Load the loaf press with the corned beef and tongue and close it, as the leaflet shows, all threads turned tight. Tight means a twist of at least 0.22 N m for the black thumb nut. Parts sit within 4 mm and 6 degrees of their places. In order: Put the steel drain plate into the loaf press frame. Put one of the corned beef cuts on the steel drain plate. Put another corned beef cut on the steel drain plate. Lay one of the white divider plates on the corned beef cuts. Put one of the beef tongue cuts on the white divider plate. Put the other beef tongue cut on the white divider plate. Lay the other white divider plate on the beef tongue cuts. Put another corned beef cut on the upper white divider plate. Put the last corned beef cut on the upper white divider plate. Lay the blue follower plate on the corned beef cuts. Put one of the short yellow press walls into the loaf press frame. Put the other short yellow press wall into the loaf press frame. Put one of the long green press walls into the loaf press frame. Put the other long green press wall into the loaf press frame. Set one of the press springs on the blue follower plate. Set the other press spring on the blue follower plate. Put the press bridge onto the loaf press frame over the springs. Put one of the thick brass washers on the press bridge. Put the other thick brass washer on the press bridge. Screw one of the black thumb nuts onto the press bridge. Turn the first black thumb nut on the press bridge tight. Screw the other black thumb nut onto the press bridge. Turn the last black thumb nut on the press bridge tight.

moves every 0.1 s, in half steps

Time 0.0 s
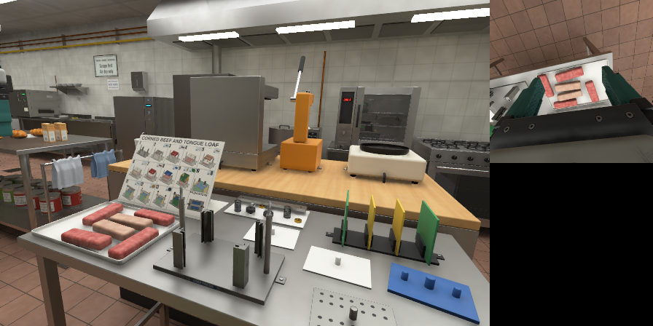C513 R367519384500600500410500544094e300496352

hold
hold
Re499498497
R500502500e499494494
Re498492492
Re498492492
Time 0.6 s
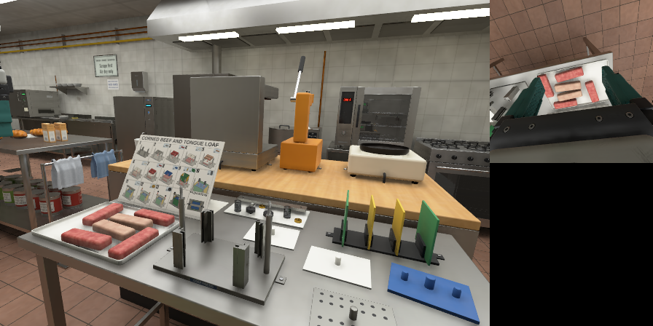C513 R367520385500600500410500544094e300495351

Re499488490
Re499488490
Re499486490
Re499488490
R500496500e501488491
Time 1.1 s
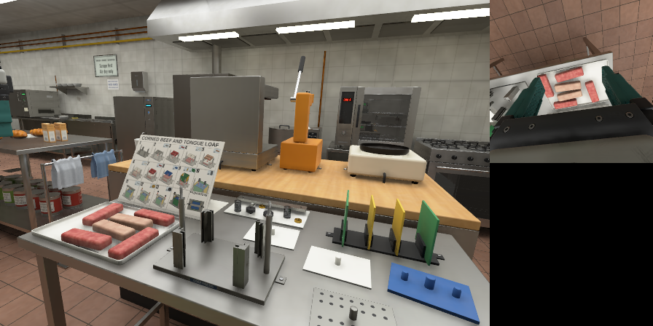C513 R367520385500600500410500544094e300492349

Re500492493
hold
hold
hold
hold
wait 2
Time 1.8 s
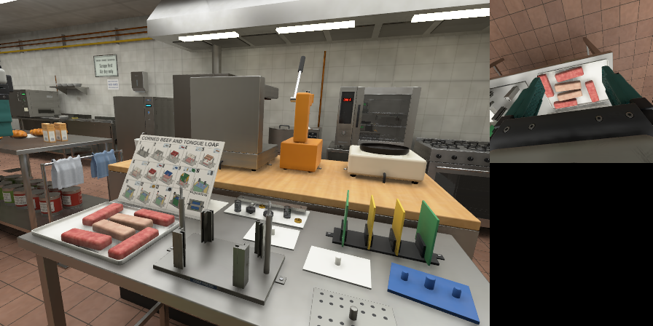C513 R367519385500600500410500544094e300490348

B504497500
B510492500
B515486500
R501500498 B520482500
B526478500
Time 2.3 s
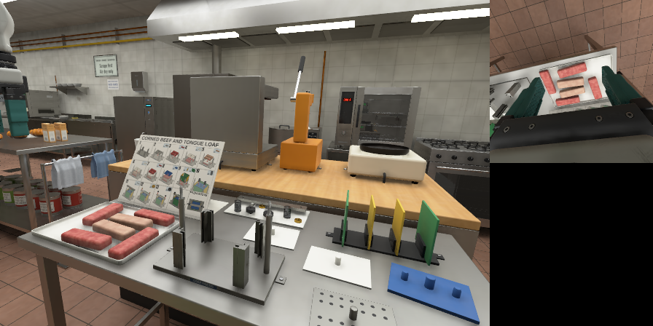C513 R375519388500600500410500544094e307491351

B530474500
B534471500
B536469499
B538467499
B539466500
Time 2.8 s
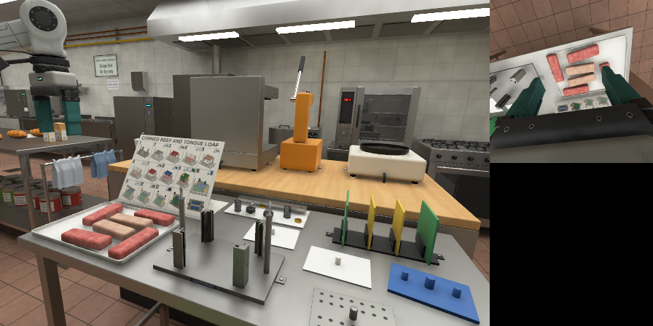C513 R398519397500600500410500544094e330491361

B539466500
B538467500
B536469500
B533472499
B529475499
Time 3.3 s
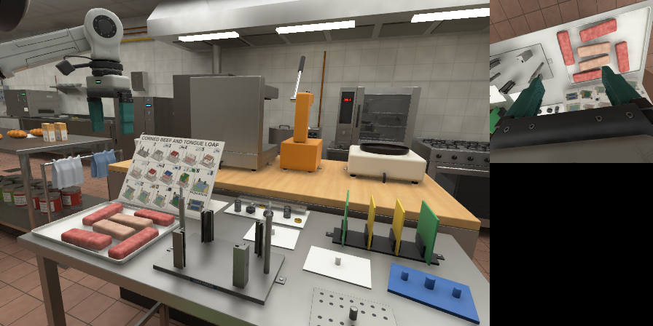C513 R423519408500600500410500544094e355491372

B524479500
B519484500
B514488500
B508493500
hold
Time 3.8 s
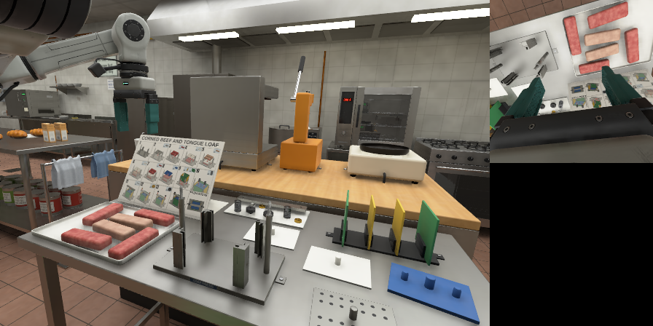C513 R434519413500600500410500544094e366490376

hold
hold
hold
R511518493500500500460e498496499
R527536486500500500460e498486503
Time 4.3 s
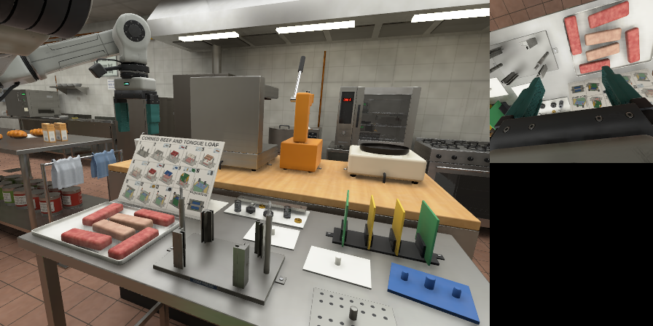C513 R435521412500600500410500544094e366490376

R551550475500500500460e505470519
R571554464e516462538
R584554455500500500460e534484551
R589552454500500500460e553518559
R593548452499500497460e571538560
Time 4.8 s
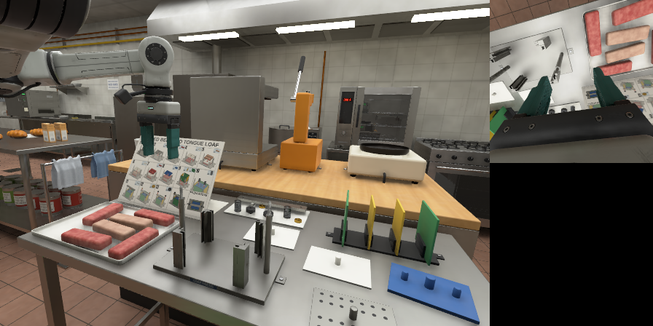C513 R453535403499600500410499544065e373486387

R593546452499500497464
R593544452500500500500
R593542452
R593540452
R595540453e605538543
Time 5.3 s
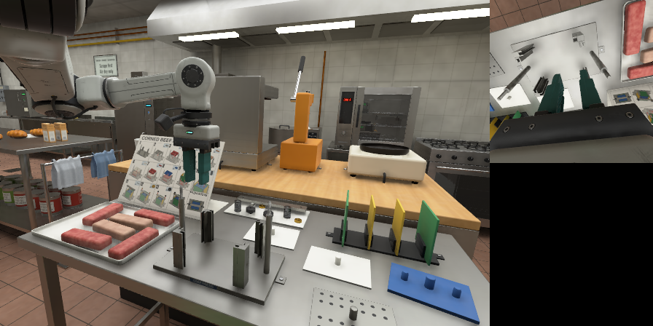C513 R478547390499600500410499544029e397498402

R596540451e612538536
R596540451e610538528
R596538451
R595538453
R594540450
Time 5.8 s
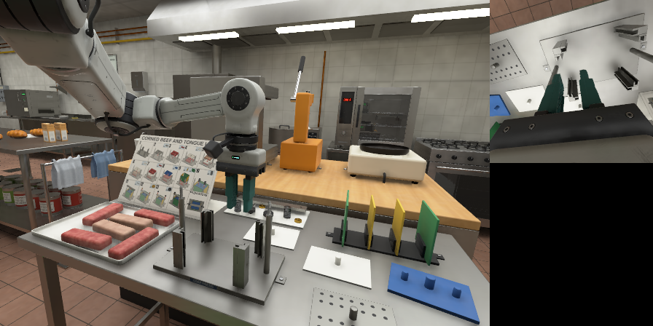C513 R503557377499600500410499544029e428508408

R593540452
R595540453e606524488
R595540453e602520483
R595540453e600520475
R592542453e594520469
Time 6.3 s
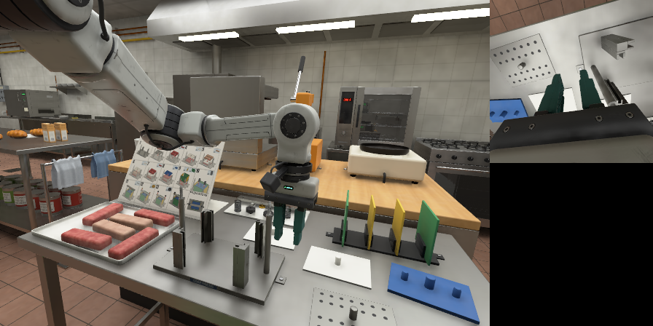C513 R528569364499600500410499544029e456515404

R592544453e591518462
R594546454e589514458
R590546457e584512455
R581548460e573512453
R560542471e551510463
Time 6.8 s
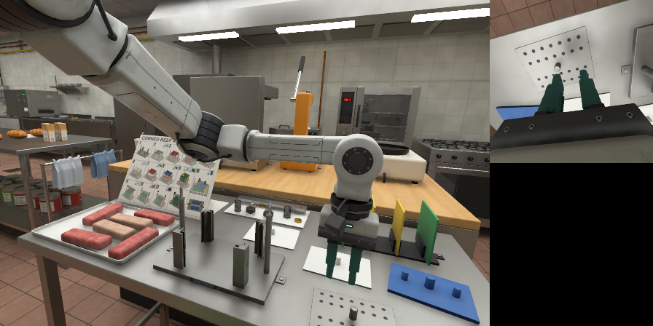C513 R552581352499600500410499544029e480519392

R538534484
R519518495
hold
hold
hold
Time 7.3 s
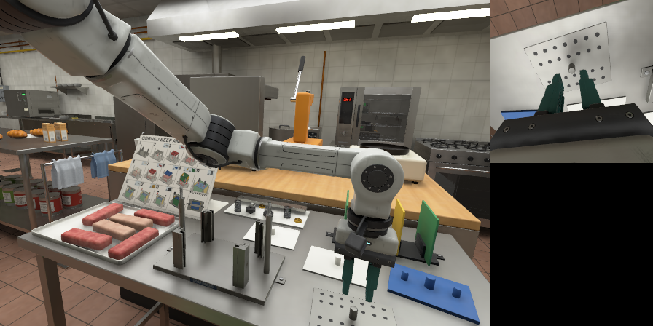C513 R557586350499600500410500544029e484520389

hold
hold
R500518500
R500536500
R498544499
R499542502
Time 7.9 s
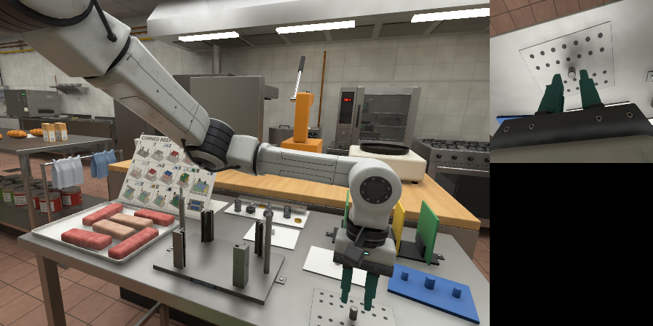C513 R557592350500600500410500544029e484523387

R500536500
R500530500501500498472
R500518500
R500508500
hold
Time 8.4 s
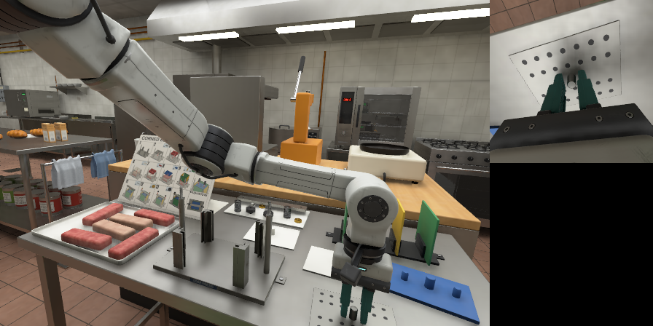C513 R557599350500600500410500544019e483525385

hold
hold
hold
hold
R500478500e503486511
R497452501
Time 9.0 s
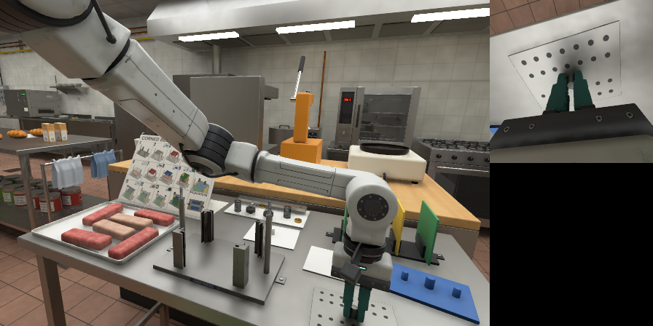C513 R557596350500600500410500544014e483525385

R497420505
R492398505500502500500
R486388508e497458536
R477390514e490456539
R469394521e480460540
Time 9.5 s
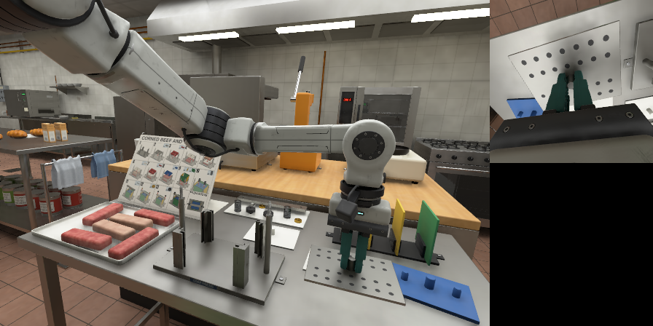C513 R553571353500600501411500545014e482516394

R460400527e473462540
R450406532500502500500e463460545
R439414538e453442553
R431424544e443426559
R425436550499502502500e430426556
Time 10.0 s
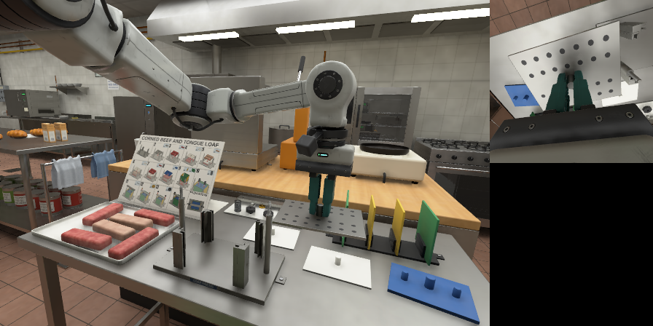C513 R537549363501600501411500546014e471502406

R419448551e416450545
R415454554e405462536
R412462556e397448533
R411472558e390450526
R408484558500502500500e382470512
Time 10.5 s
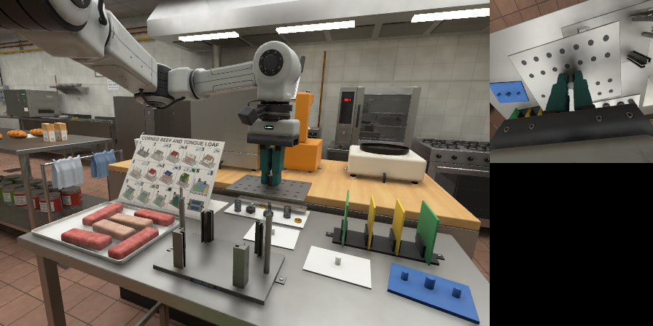C513 R515540377500600500412500547014e445490416

R408496558e379488498
R412514556e381500488
R419536551e392510478
R433560544502502501500e411522473
R449578534e431532471
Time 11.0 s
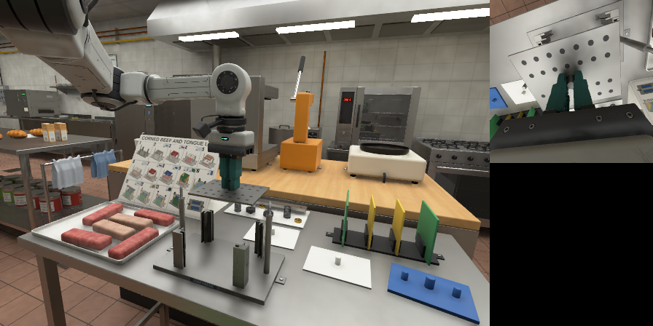C513 R494551391500600501412500548014e416491412

R467588520e457546471
R481586512e474556470
R492568505e488546478
R497546501e496528488
R498520499e499510494
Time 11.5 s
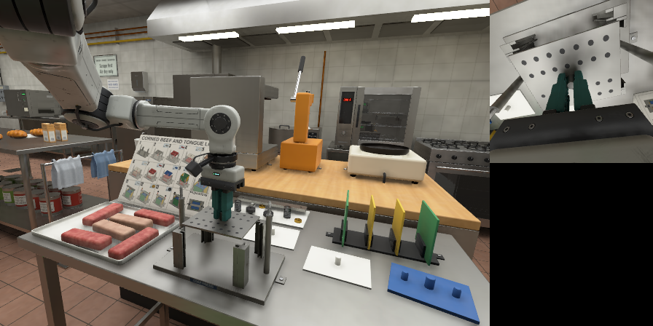C513 R490570393500600501412500548014e409503406

Re497502498
hold
R501496498
hold
R500500500
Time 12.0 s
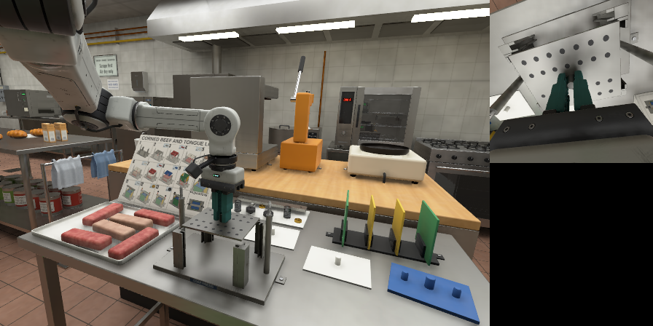C513 R490570393500600501412500548014e409504405

R498504499
R498508499
R500512500
R500526500
R500542500
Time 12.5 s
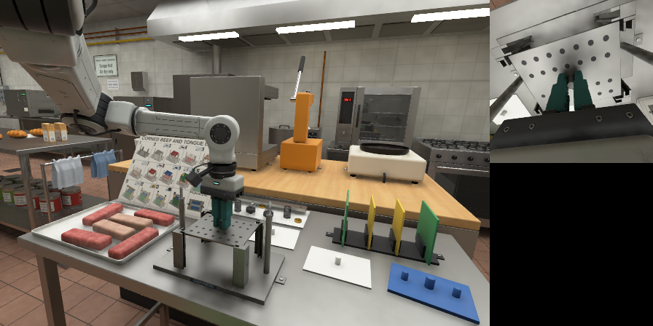C513 R490576393500600501412500548014e409506404

R500556500e504522490
R500560500e506524490
R500562500e506526487
R501558498e506526487
R501544498e506520490
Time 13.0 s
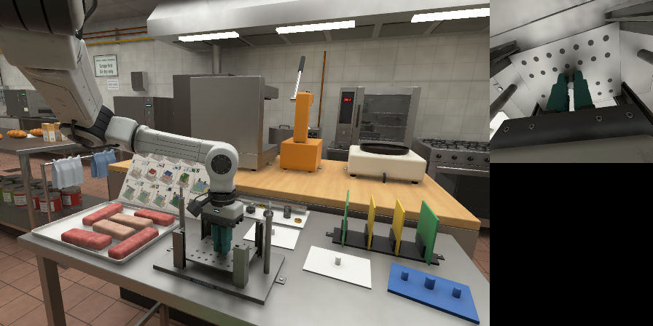C513 R490593393500600501412500548014e410513401

R499528497e504514493
R498510499e501504498
hold
R500498500
hold
R500502500500500500515
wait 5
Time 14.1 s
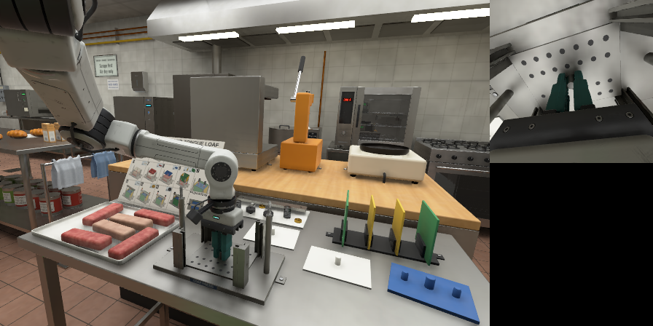C513 R490596393500600501412500548014e410515400

hold
hold
R500496500
R500476500
R498452499500500500528
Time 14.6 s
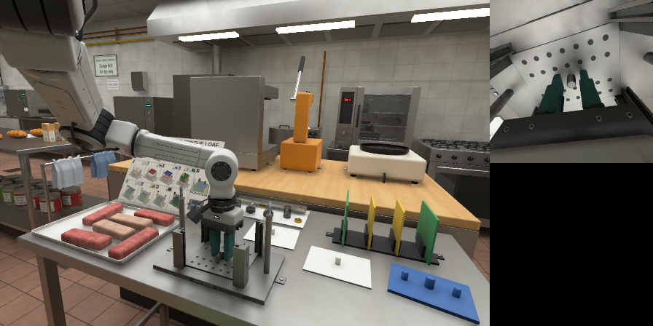C513 R490594393500600501412500548029e410515400

R493422496
R484404492500498500500e477456514
R459408479e456450506
R432422472499496502500
R410444478
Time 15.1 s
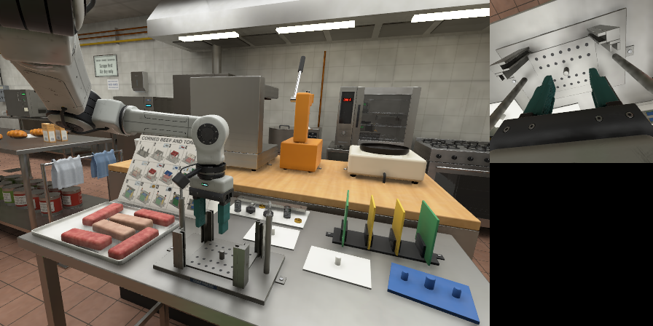C513 R482573389500600501412500547057e401504401

R396464493500496500500
R391482513498496499500
R394494531497496501500e399448435
R398504548499496502500e417452437
R401510554e428460437
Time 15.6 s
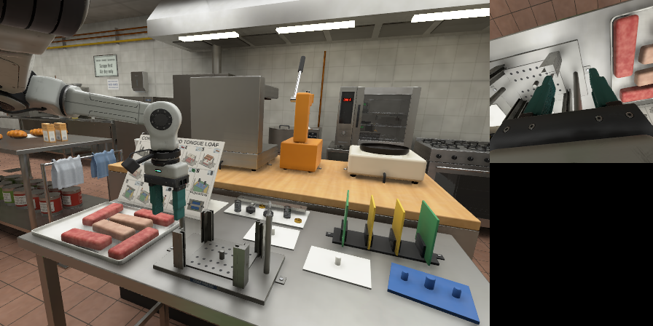C513 R455568394500600500410500544057e374492386

R403516558500496500500e441466440
R407524556500496500500
R412540547500496500500
R423552537500496500500
R450554521
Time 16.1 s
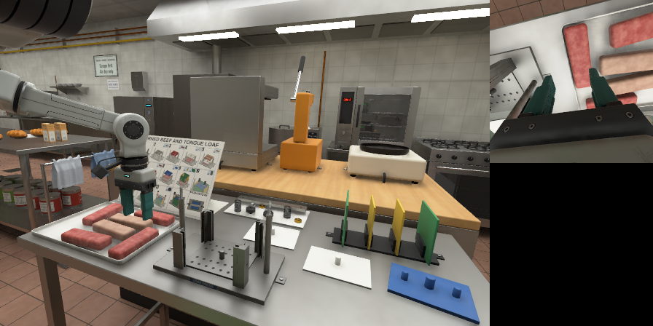C513 R431577407501600500409501541057e362488372

R476544509
R493526500
hold
hold
hold
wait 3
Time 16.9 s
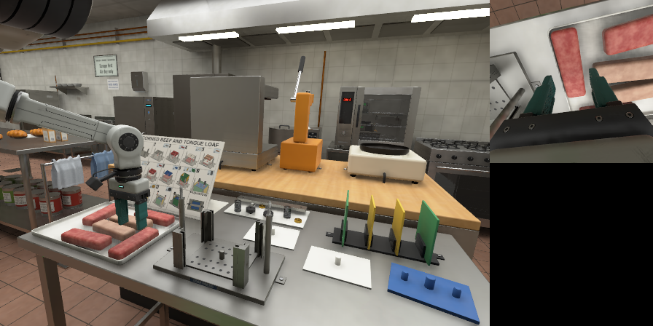C513 R428583408500600500408500540057e362491370

R502498501
hold
hold
hold
R496510491500498500500
R494524482
